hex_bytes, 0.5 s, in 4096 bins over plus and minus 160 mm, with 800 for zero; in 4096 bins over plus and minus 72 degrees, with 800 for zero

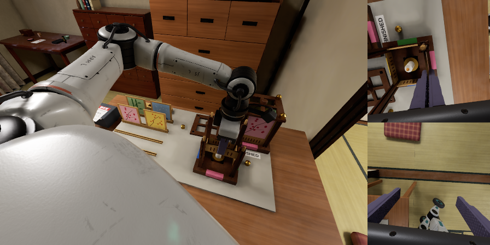R 632 123 -268, 0 100 0, -38 0 -92, 128. L 131 439 309, 0 100 0, -33 0 -94, 3. Base. Head 46 45. Camera 624, 0 70 71, 100 0 0

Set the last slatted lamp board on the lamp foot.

80080080080080080000080E808CE17FF7F7800FFF800800800800800
